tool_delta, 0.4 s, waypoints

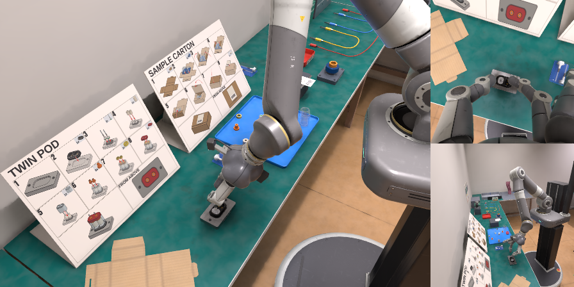R -4 768 644, -47 87 15, 33 1 94, 25, tips 0 -25 176, 30 124 157, 0 23 178, -30 125 157. Camera 880, -1 68 73, 100 1 0

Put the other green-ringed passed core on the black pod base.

R503617485483485547504t500498500i500499500m500502500r500500500
